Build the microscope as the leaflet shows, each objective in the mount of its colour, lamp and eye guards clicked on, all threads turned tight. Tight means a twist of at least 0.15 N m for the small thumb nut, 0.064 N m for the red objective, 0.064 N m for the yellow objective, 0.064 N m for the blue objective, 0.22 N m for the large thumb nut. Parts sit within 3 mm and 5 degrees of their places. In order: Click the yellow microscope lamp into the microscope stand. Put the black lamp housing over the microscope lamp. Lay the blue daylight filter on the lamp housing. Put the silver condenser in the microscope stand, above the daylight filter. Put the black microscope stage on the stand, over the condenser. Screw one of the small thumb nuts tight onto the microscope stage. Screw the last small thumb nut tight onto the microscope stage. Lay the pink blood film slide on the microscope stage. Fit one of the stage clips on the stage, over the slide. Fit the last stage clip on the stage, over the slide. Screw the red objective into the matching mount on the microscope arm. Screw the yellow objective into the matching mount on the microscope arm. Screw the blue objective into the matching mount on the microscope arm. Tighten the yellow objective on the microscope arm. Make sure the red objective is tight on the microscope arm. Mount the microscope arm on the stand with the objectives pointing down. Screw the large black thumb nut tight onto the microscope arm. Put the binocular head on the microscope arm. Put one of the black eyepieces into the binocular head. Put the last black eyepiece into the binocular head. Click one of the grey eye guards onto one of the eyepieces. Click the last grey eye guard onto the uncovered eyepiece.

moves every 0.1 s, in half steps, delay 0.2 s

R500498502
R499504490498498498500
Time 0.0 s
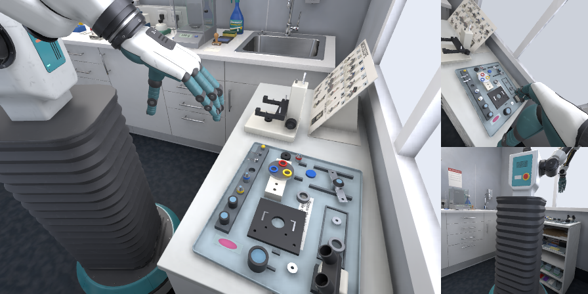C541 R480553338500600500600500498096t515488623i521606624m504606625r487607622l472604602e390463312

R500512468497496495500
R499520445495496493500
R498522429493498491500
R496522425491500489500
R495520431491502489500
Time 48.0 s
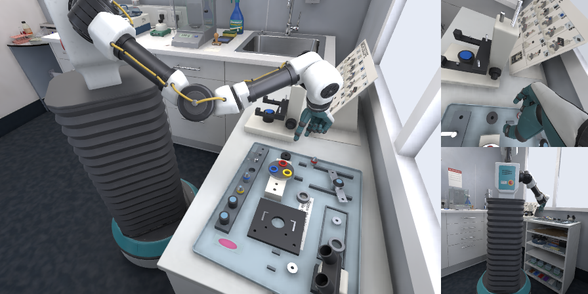C541 R567615390472596494574525562032t515515625i514579626m506544574r490540566l479539560e488577378

B509480499
hold
hold
hold
hold
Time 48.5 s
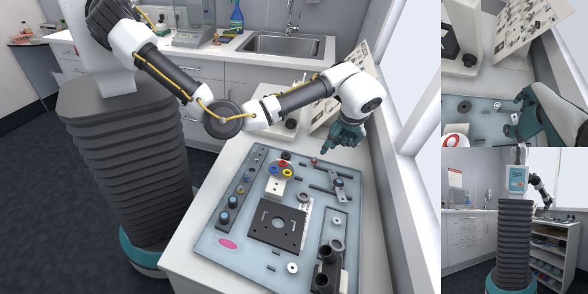C541 R577615380471596495574526562032t515515625i514579626m506544574r490540566l479539560e495577370

hold
hold
hold
hold
R494492503
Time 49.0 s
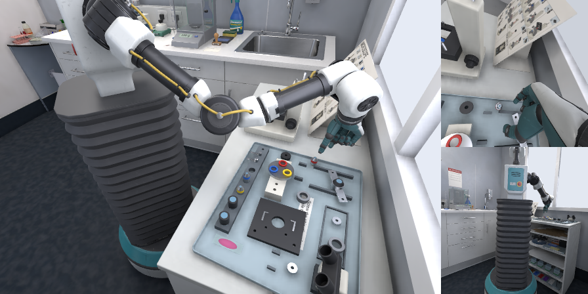C541 R577615380471596495574526562032t515515625i514579626m506544574r490540566l479539560e496577371

hold
R498498500
R502506484503498494500
R506514469506494487500
R509526447507494479500
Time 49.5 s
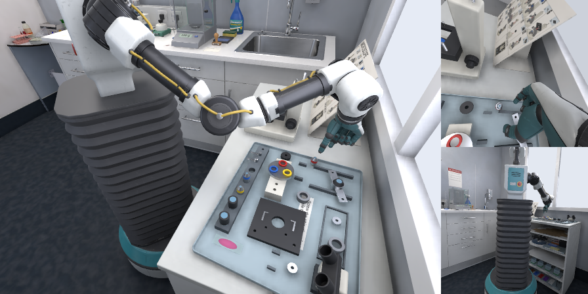C541 R577615380472596495574525562032t515515625i514579626m506544574r490540566l479539560e495577370

R513534433508494473500
R513534435506496473500
R511528445503498474500
R509520461503498480500
R506512471502500486500
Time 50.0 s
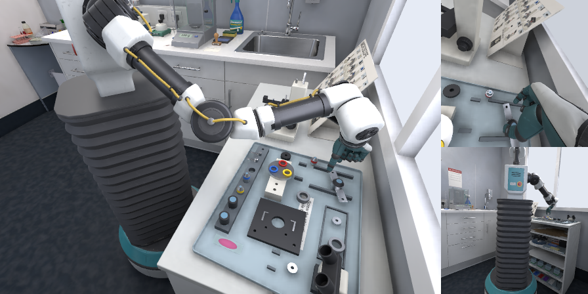C541 R581623366491600499574507567032t515515625i514579626m506544574r490540566l479539560e489576359

R502506486501500492500
hold
hold
hold
R496506501498500500500
